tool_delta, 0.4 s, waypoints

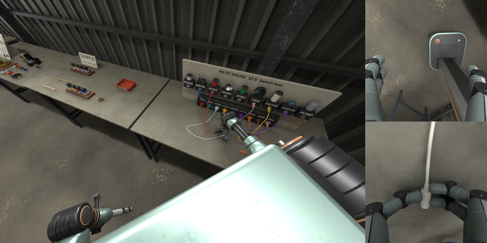R 291 797 453, 10 99 3, -36 0 93, 7, tips 0 -13 128, 12 11 129, -12 11 129. L -302 667 -19, 1 100 0, 93 -1 36, 126, tips 0 75 145, 12 -74 147, -12 -74 147. Base. Head -26 53. Camera 798, 0 80 60, 100 0 0

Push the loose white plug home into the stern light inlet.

R497500474500500500493t500524482i500479488m500478488 L500500500 B500500500
